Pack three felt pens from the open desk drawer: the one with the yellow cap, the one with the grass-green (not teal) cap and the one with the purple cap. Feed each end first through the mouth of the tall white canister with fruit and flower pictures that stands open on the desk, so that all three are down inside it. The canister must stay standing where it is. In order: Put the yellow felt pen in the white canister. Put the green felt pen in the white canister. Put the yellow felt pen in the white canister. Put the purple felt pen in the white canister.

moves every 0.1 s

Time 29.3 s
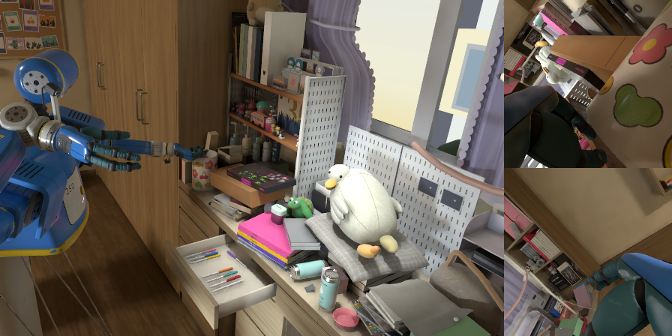C523 R441578448589517542540512409096t515488623i521606624m504606625e366620391 L454676706581488557442490581007t515469624i516438625m507457573e335656655

L499476497t500501500i499500500m499500501
L499466492t500497499i500503499m499500500
L499461484500500501500t499500500i500498500m500500501
L499463471496500505500
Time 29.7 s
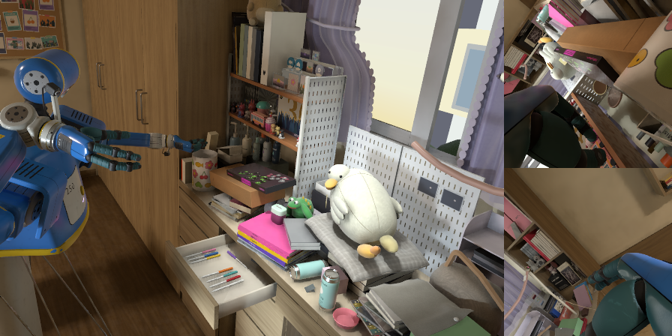C523 R441578448589517542540512409096t515488623i521606624m504606625e366620391 L454664703581489557442490581004t515468624i516441625m506457574e330648656

L499474459492500510500t500501501
L500493450493500510500
L501511448494501508500
L500521453494501508500
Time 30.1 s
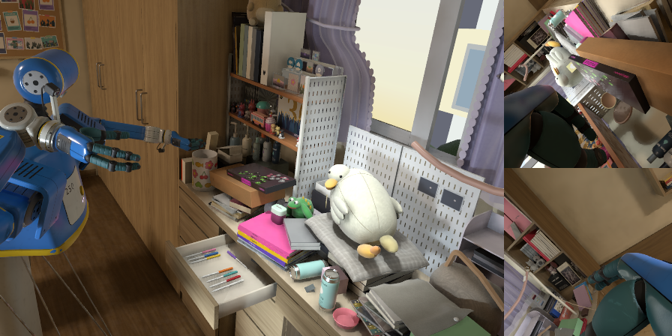C523 R441579447589516542540512409096t515488623i521606624m504606625e366620391 L454661684582505557443490582006t515469625i516439625m507457574e324637656

L500524459492500510500
L500525462490500512500
L500526461489501514500
L500528460488501516500
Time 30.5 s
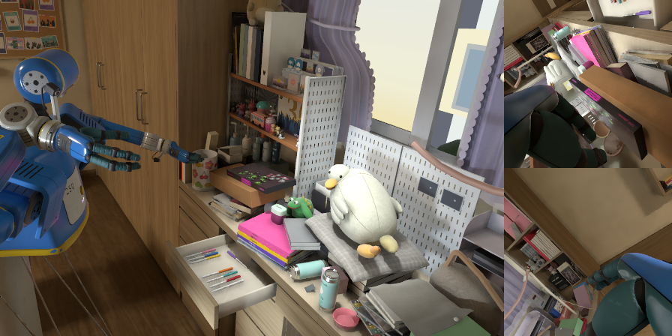C523 R441578448589517542540512409096t515488623i521606624m504606625e366620391 L454673666579527555445491583006t515469625i516439625m507457574e325631658

L501530459488501516500
L501532458489501515500
L501533459490501514500
L501534459490501513500e526501507
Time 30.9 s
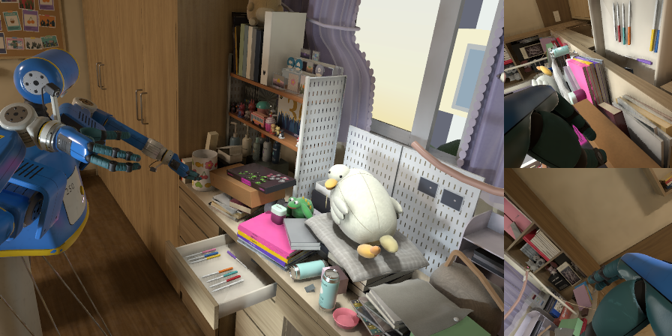C523 R441579448589517542540512409096t515488623i521606624m504606625e366620391 L454688649571552548448493585006t515469625i516439625m507457574e335624661

L501535459490500513500
L501535459490500513500
L500534459490501512500
L500535459490501512500
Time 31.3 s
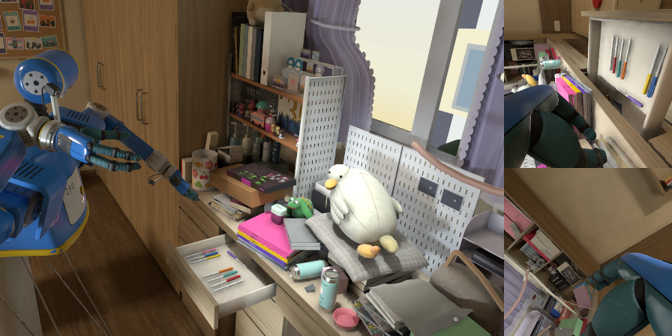C523 R441578448589517542540512409096t515488623i521606624m504606625e366620391 L454704631559570540449495586006t515469625i516439625m507457574e347630663

L500536459490501513500
L501536460490501513500
L501534461490501512500e525536494
L500529465490501513500
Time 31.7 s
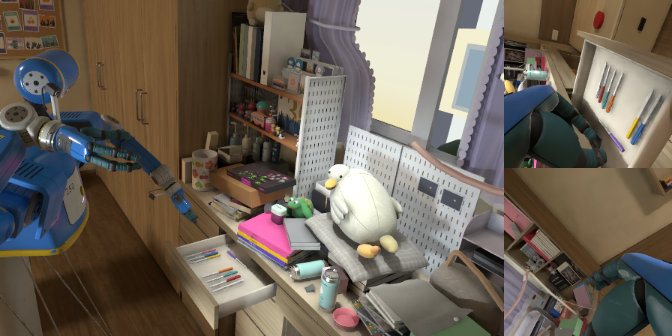C523 R441579448589517542540512409096t515488623i521606624m504606625e366620391 L454721613545585528450498587006t515469625i516439625m507457574e358644661

L500524472490500513500
L501523476491500511500
L501526478494500508500
L502529482497500504500
